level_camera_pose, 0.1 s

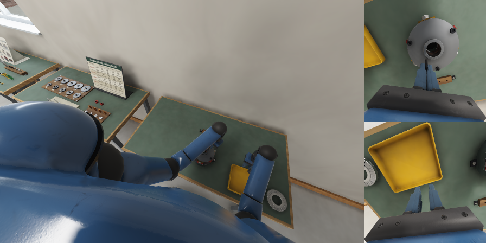R 404 782 210, 0 100 0, -87 0 50, 22. L 194 758 335, 1 100 2, -65 -1 76, 6. Base. Camera 1759, 0 82 57, 100 0 0
R601695303500600500413500550022 L548689334501600502435499576006 B500500500

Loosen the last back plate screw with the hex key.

R601695302 L549689340502600501470499595000
